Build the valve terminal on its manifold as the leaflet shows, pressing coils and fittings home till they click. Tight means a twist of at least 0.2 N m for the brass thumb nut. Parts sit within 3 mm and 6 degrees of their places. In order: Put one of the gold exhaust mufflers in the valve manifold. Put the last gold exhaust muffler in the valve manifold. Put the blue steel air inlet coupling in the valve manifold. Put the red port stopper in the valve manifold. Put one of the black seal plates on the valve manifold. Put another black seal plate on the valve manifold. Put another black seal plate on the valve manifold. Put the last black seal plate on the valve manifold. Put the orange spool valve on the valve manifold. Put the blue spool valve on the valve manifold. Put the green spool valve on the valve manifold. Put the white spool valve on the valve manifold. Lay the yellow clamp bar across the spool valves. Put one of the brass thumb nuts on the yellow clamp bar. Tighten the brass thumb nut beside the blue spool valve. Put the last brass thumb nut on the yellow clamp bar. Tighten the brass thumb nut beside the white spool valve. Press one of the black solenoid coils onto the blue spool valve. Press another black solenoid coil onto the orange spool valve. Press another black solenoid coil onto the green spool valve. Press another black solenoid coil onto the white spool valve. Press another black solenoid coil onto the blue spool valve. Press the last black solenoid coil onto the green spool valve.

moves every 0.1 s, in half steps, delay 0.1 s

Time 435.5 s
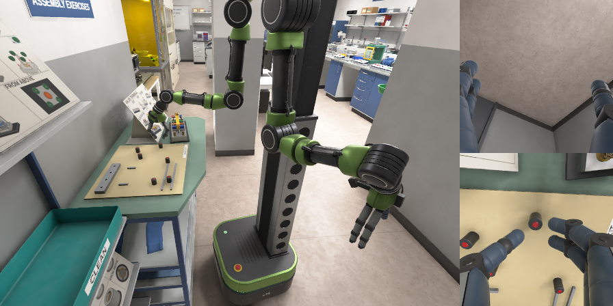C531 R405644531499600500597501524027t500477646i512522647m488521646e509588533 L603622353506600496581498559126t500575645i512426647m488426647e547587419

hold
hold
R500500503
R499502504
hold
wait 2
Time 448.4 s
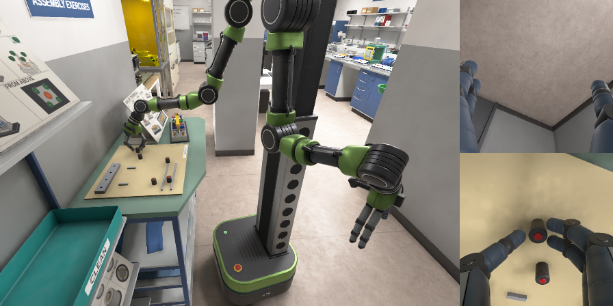C531 R376655515499600500587501549021t500480645i512518646m488518646e476581530 L603622353506600496581498559126t500575645i512426647m488426647e547587419

Rt500504500i500495500
Rt500504500i500495500m500496500
Rt500499500i500500499m500495500
R501498501t500503499i500497499m500497499
R501492501t500509496i500493497m500494497
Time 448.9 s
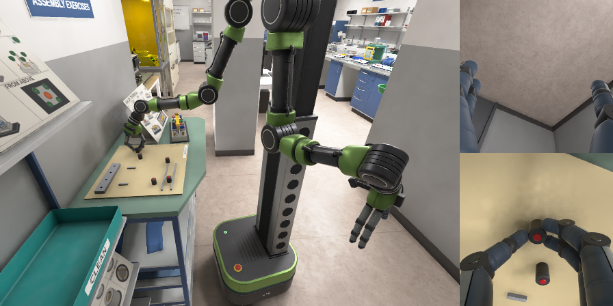C531 R376655515499600500587501549015t500482646i512515647m488514647e476581530 L603622353506600496581498559126t500575645i512426647m488426647e547587419

R501484501t500512495i500492497m500494497
R501472501t500509497i500494498m500495498
R501456501i500493498m500494498
R501430501t500507498
R504406507
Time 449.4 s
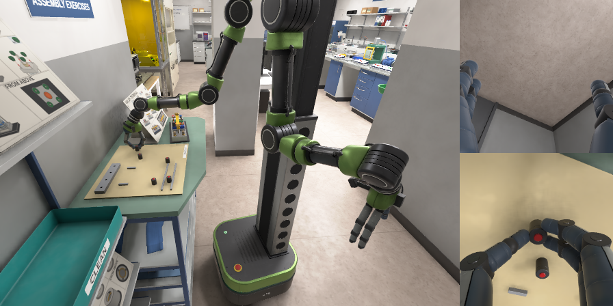C531 R376650515499600499587501549013t500484645i512514646m488514646e477581530 L603622353506600496581498559126t500575645i512426647m488426647e547587419

R516392527
R530390550t500508497
R545406579t500509497i500492497m500492497
R555424600t500510496i500491496
R565446616t500511496i500490496m500491496
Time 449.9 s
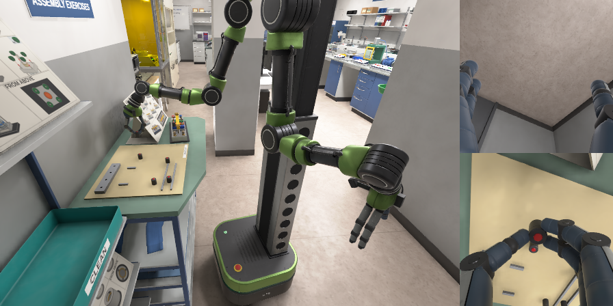C531 R381629524499600499587501549012t500484645i512514646m488514646e484584533 L603622353506600496581498559126t500575645i512426647m488426647e547587419

R566462623
R569476626m500491497
R571484627
R571492627
R571498627
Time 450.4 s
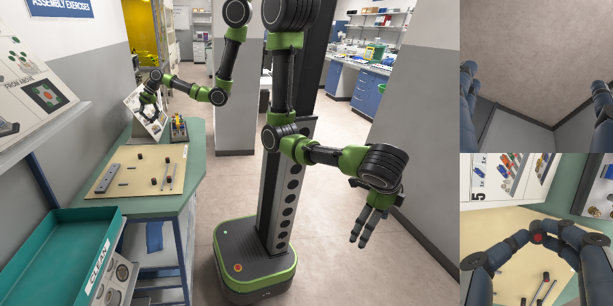C531 R395622549499600499587501549012t500485644i512514646m488514646e493586538 L603622353506600496581498559126t500575645i512426647m488426647e547587419

R571506627
R569514626
R566526617501498499500
R559540605
R541548572
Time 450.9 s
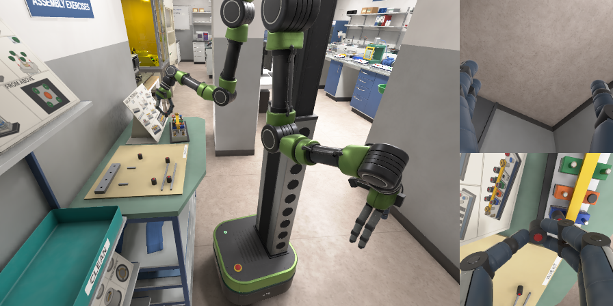C531 R409625575499600499587501549012t500485644i512514646m488514646e498586541 L603622353506600496581498559126t500575645i512426647m488426647e547587419

R524550541501500499500
R510536516
hold
hold
hold
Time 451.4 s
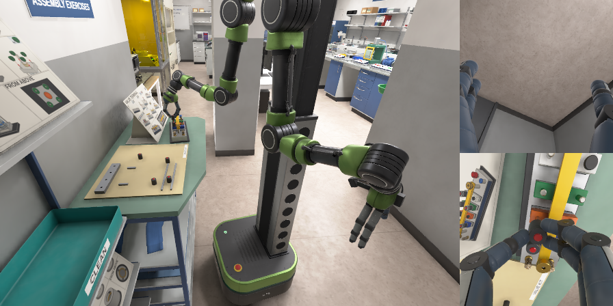C531 R413633582500600500587500549012t500485644i512514646m488514646e498586542 L603622353506600496581498559126t500575645i512426647m488426647e547587419

hold
R501504501503500497500
R501508501504500496500
R501512501
R501512501
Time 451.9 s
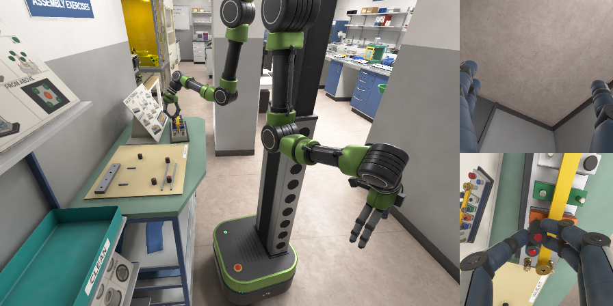C531 R413634582501600501587498549012t500485644i512514646m488514646e498586542 L603622353506600496581498559126t500575645i512426647m488426647e547587419

R501512501
R503510500
R503512500
R503514500
R501516501
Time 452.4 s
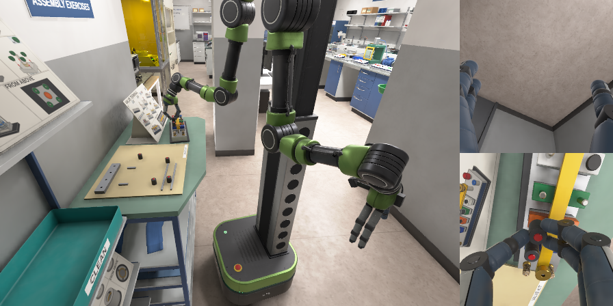C531 R413637582502600502587498549012t500484644i512514646m488514646e498586541 L603622353506600496581498559126t500575645i512426647m488426647e547587419

R501516501
R501512501
hold
hold
hold
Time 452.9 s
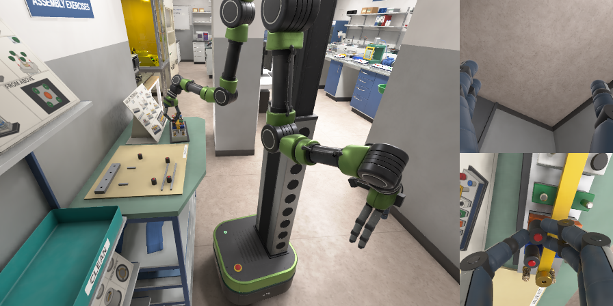C531 R413639583502600502587498549012t500484644i512513646m488513646e498586541 L603622353506600496581498559126t500575645i512426647m488426647e547587419

Rt500513494i500488495m500488495
R501502499t500522489i500482492m500482491
Rt500525487i500479490m500479490
R501504501t500525487i500478490m500479490
R501508501
R501514501
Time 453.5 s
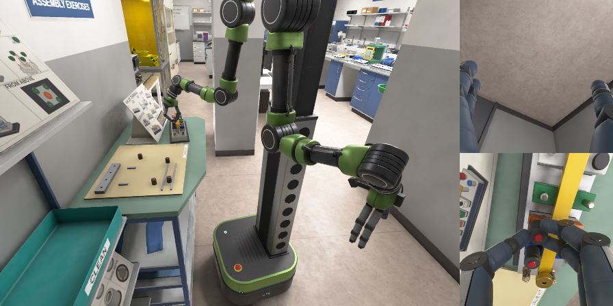C531 R413640582502600502587498549010t500486644i512513646m488513646e498586541 L603622353506600496581498559126t500575645i512426647m488426647e547587419

R503520500
R503524500
hold
hold
R504512501
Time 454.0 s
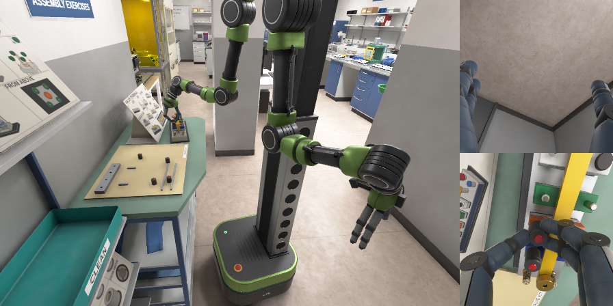C531 R413641582501600502587498549010t500486643i512513646m488513645e498586542 L603623353506600496581498559126t500575645i512426647m488426647e547587419

R504502501
R504496501
R504490501
hold
Rt500523489i500481491m500482492
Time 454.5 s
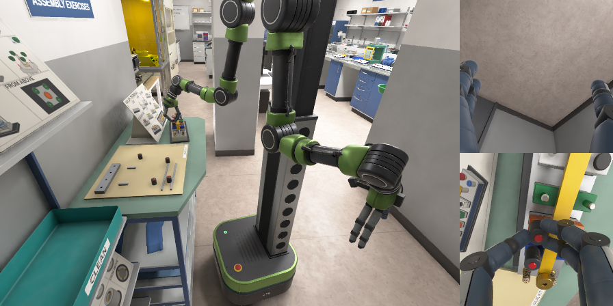C531 R413640582502600502587498549010t500486644i512513646m488513646e498586541 L602622353506600496581498559126t500575645i512426647m488426647e547587419

Rt500524488i500480491m500481492
Rt500525487i500479490m500480491
hold
hold
Rt500513494i500489496m500489496
Rt500499500i500499500m500499500
Rt500499500i500501500m500501500
Rt500498500i500503500m500503500
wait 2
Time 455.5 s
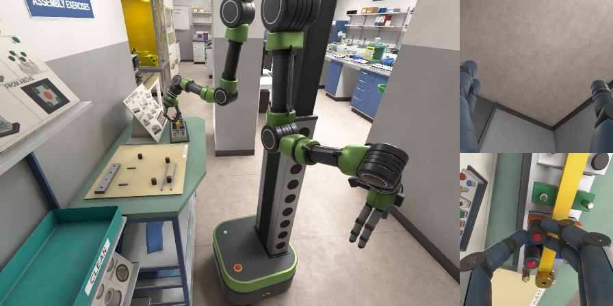C531 R413639582502600502587498549016t500482644i512515647m488515646e498586541 L603622353506600496581498559126t500575645i512426647m488426647e547587419

hold
hold
R501492501
R501480501
R499466493
R493456476
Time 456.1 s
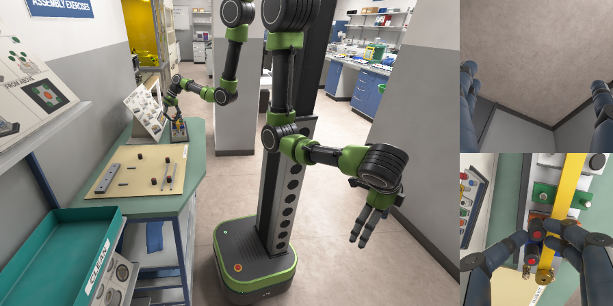C531 R413637582502600502587498549017t500482644i512516647m488516646e498586541 L603622353506600496581498559126t500575645i512426647m488426647e547587419

R486458446i500502500m500502500
R473466414t500499501i500503500m500503500
R468476388499500501500t500498501
R462484374
R461492370t500498501
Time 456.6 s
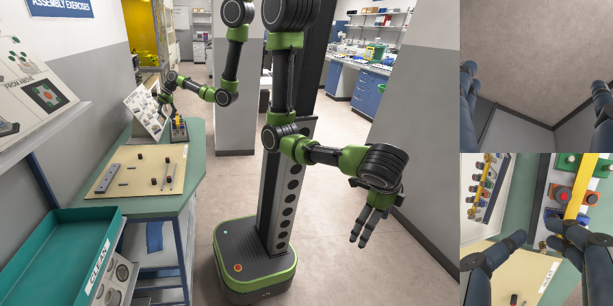C531 R407630565501600502587498549021t500481645i512519647m488519646e500587538 L603622353506600496581498559126t500575645i512426647m488426647e547587419

R461496370
R461500370
R461502370497500503500
R461504370
R462508371
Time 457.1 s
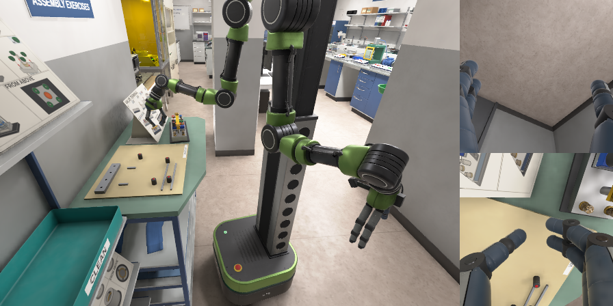C531 R399630537501600501587499549023t500479646i512519647m488519646e498587535 L603622353506600496581498559126t500575645i512426647m488426647e547587419

R462512371497500503500
R462518371
R462526371
R463536375
R468548391497500503500
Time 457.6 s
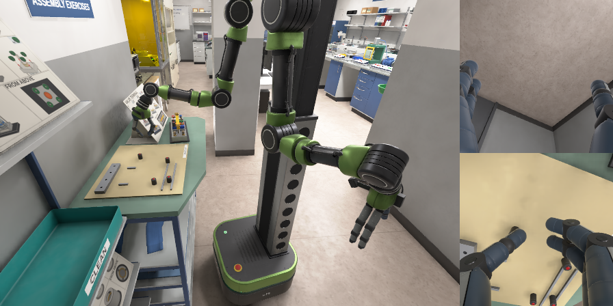C531 R390635510500600501587499549023t500479646i512519647m488519646e490585530 L603622353506600496581498559126t500575645i512426647m488426647e547587419

R476562417
R486558446
R494538475
hold
hold
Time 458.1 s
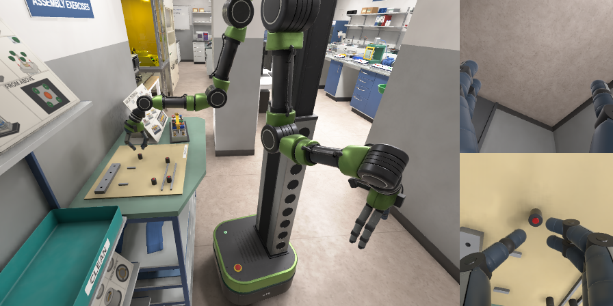C531 R387644498500600500587501549023t500479646i512519647m488519646e486584527 L603622353506600496581498559126t500575645i512426647m488426647e547587419

hold
R499504501t500498500i500502500m500502500
R496512501
R496530501
R499542501
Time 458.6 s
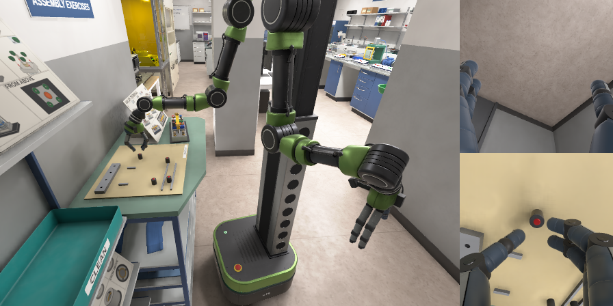C531 R386647498499600500587501549026t500478646i512521647m488521646e485584527 L603622353506600496581498559126t500575645i512426647m488426647e547587419

R501544501
R501536501500500500500
R501526501
R501518501
R501510501500500500500
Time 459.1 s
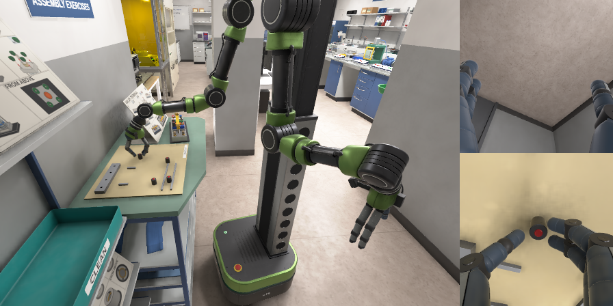C531 R386654498499600500587501549026t500477646i512521647m488521646e484583527 L603622353506600496581498559126t500575645i512426647m488426647e547587419

hold
hold
hold
R501500501t500505500i500496500m500497500
Ri500495500m500496500
Rt500505500i500495500m500496500
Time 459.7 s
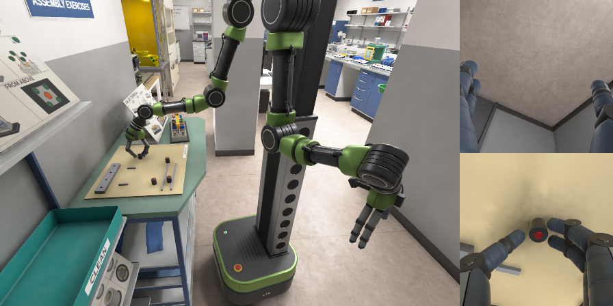C531 R386655498500600500587500549021t500481646i512519647m488519646e484583527 L603622353506600496581498559126t500575645i512426647m488426647e547587419

R501500501t500505500i500495500m500496500
Rt500505500i500495500m500496500
Rt500501500i500499500m500496501
Rm500496500
Rt500502499i500498499m500499500
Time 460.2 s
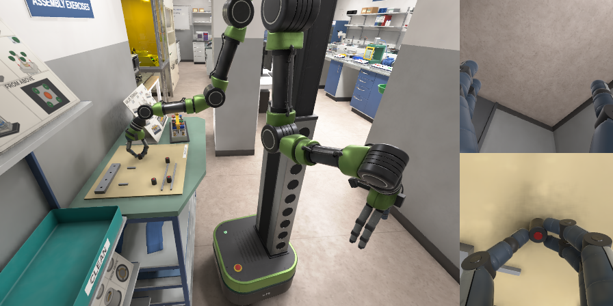C531 R386655498500600500587500549015t500483646i512517647m488514647e484583527 L603622353506600496581498559126t500575645i512426647m488426647e547587419

R501494501t500508497i500494498m500497498
R500486503t500512495i500490496m500494497
R500474503t500511496i500490497
R503462503
R503440503m500494498
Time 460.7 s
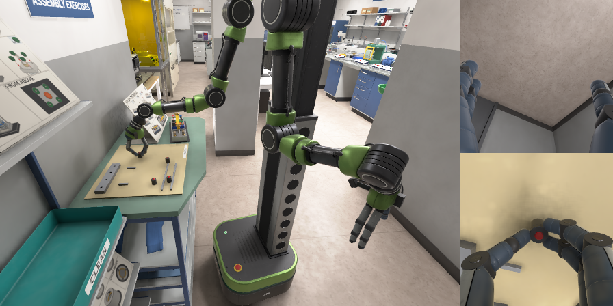C531 R386652498500600500587501549012t500486645i512516647m488514646e484584527 L603622353506600496581498559126t500575645i512426647m488426647e547587419

R504420507
R508406528
R515404558i500489496m500493498
R524418589t500511496i500488496m500492497
R530438612t500512495i500487495m500491497
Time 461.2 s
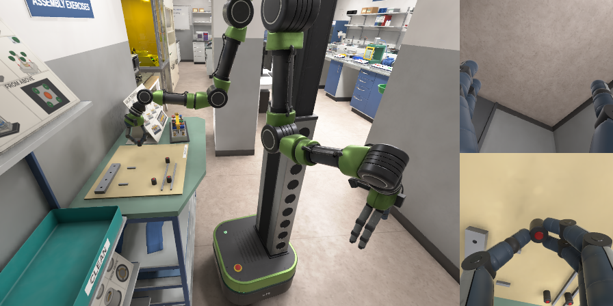C531 R388634506499600500587501549012t500486645i512516647m488513646e488585529 L603623353506600496581498559126t500575645i512426647m488426647e547587419

R532458623
R535470629
R535478632
R535482632501500499500
R535486632
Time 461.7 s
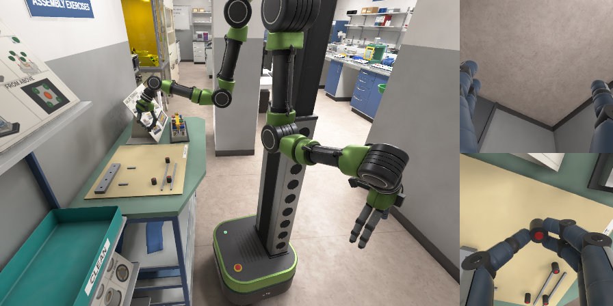C531 R395627532499600499587501549012t500486645i512516647m488513646e495586534 L603622353506600496581498559126t500575645i512426647m488426647e547587419

R535490632
R537494633
R537496633
R537498633
R535500632
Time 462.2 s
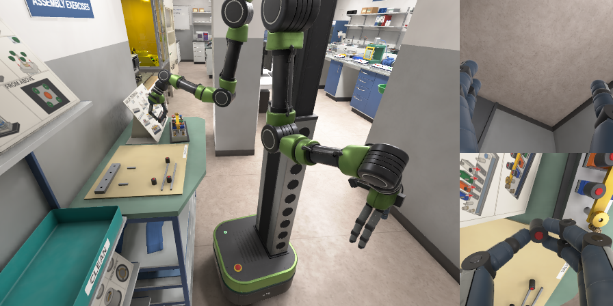C531 R402626560500600499587501549012t500486645i512516647m488513646e496586538 L603622353506600496581498559126t500575645i512426647m488426647e547587419

R535504632
R535508632
R534512627
R531518613
R523528582
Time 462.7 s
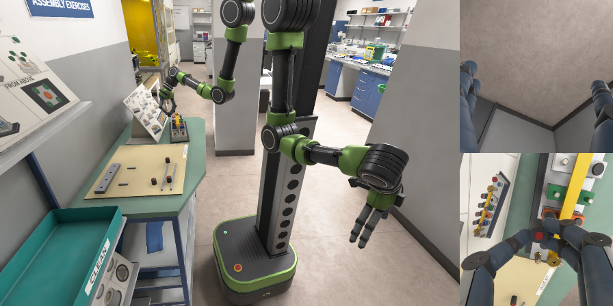C531 R409628587500600499587501549012t500486645i512516647m488513646e493585546 L603622353506600496581498559126t500575645i512426647m488426647e547587419

R515536547
R507528521
hold
hold
hold
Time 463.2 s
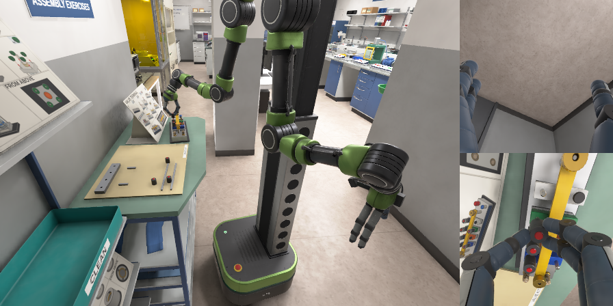C531 R410633593500600500587500549012t500486645i512516647m488513646e492585548 L603622353506600496581498559126t500575645i512426647m488426647e547587419

hold
hold
R501504499504500499500
R501508496507500496500
R501510496
R501510499
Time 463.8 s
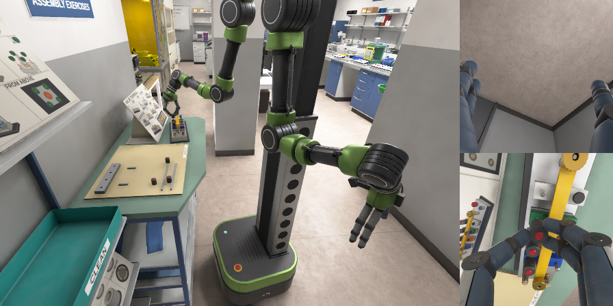C531 R410634592501600502587498549012t500486645i512516647m488513646e493585547 L603622353506600496581498559126t500575645i512426647m488426647e547587419

R503510500
R503510500
R501512501
R501514501
R501516501
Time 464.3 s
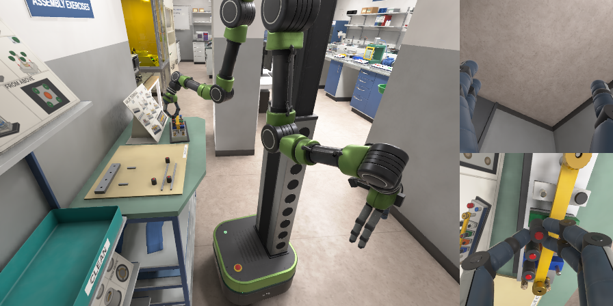C531 R410637592502600503587497549012t500486645i512516647m488513646e493585547 L603622353506600496581498559126t500575645i512426647m488426647e547587419

R503514500
R501510499
hold
Rt500511496i500486494m500491496
R501500501
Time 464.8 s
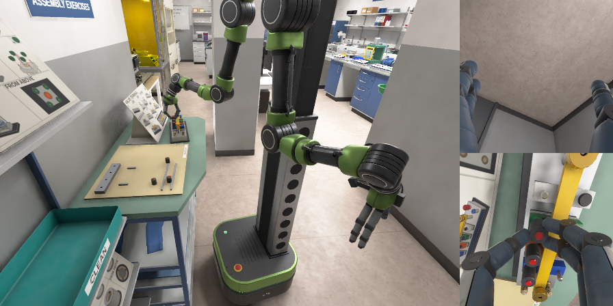C531 R410639592502600503587497549011t500486645i512516647m488513646e493585547 L603622353506600496581498559126t500575645i512426647m488426647e547587419

hold
hold
Rt500519491i500482492m500487494
R503500500t500527486i500476489m500481491
R503502500i500475488m500480491
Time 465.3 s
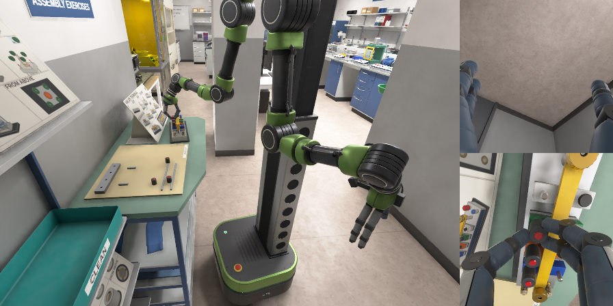C531 R410639592502600503587497549010t500486645i512515647m488512645e493585547 L603622353506600496581498559126t500575645i512426647m488426647e547587419

R503504500
R501510501m500481491
R501514501
R503520500
R503524500
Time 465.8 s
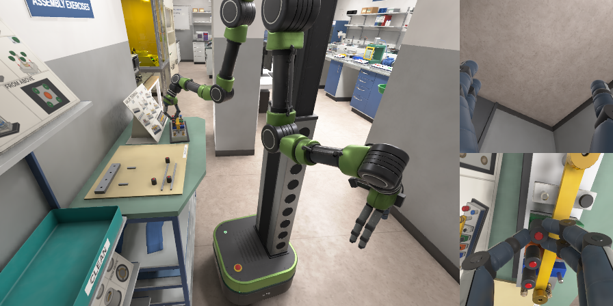C531 R410640592501600503587497549010t500486645i512515646m488511645e493585547 L603623353506600496581498559126t500575645i512426647m488426647e547587419

R503524500
R503520500
R503512500t500527485i500476490
R503504500
R503498500
R503492500
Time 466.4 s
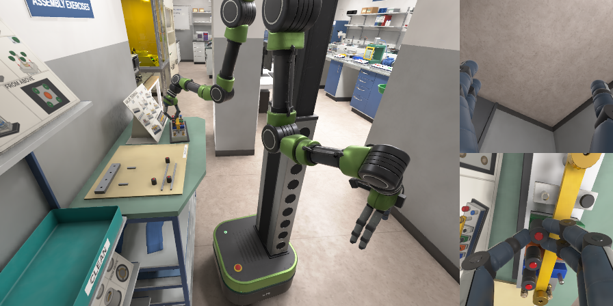C531 R410640592501600503587497549009t500487644i512515647m488511645e493585547 L603623353506600496581498559126t500575645i512426647m488426647e547587419

R503492500
Rt500525487i500477490m500483492
Rt500521490i500481492m500486494
Rt500523488i500478491m500484493
Rt500526486i500476489m500482491
Rt500527485i500475489m500481491
Rt500514494i500487495m500490496
Rt500499500i500499500m500500501
Rt500498500i500501500m500501500
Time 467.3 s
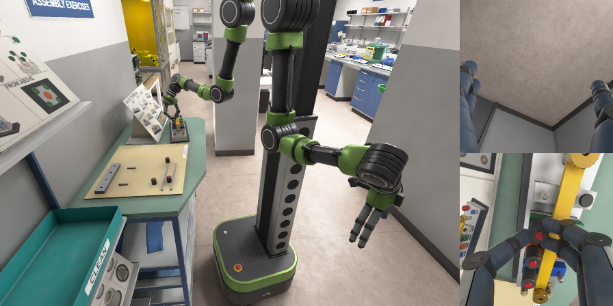C531 R410640592502600503587497549011t500486645i512516647m488512646e493585547 L603622353506600496581498559126t500575645i512426647m488426647e547587419

Rt500498500i500503500m500503500
Rt500498499i500504499m500503499
hold
Rt500498500i500502500m500502500
Rm500502500
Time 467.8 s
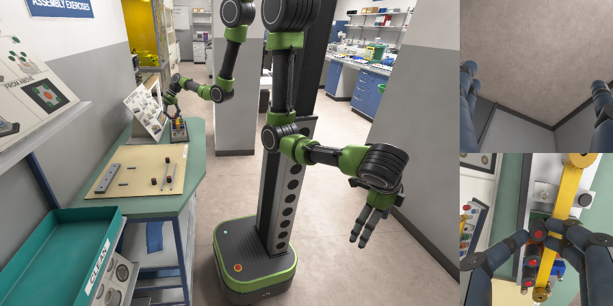C531 R410639592502600503587497549019t500482644i512520647m488516646e493585547 L603622353506600496581498559126t500575645i512426647m488426647e547587419

R501494501t500498501i500499500m500503501
R501482501i500499500
R504468490500498500500
R507456470500494500500t500499500
R510458439499490501500m500501500
R516466405499486501500
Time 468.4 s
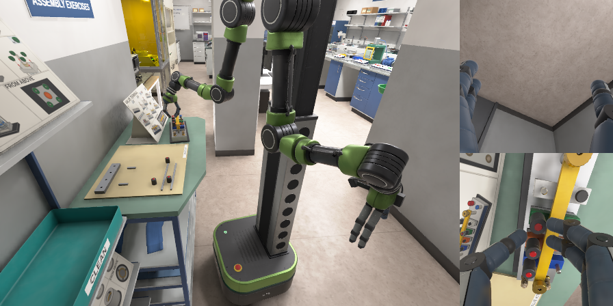C531 R411634590502600503586497550022t500480645i512520647m488518647e494585545 L603622353506600496581498559126t500575645i512426647m488426647e547587419

R520478378499484501500
R521486366499482501500
R523492361497480500500
R523496361497480500500
R523498361497480500500
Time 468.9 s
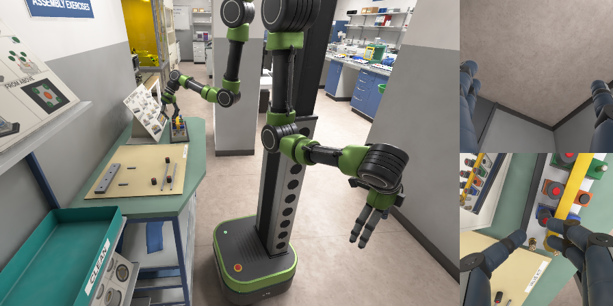C531 R414630564500600503579498561023t500480645i512520647m488519647e506587535 L603622353506600496581498559126t500575645i512426647m488426647e547587419

R521502363497482500500
R521504363497482500500
R521506363496480501500
R521506363496480501500
R521510363496480501500
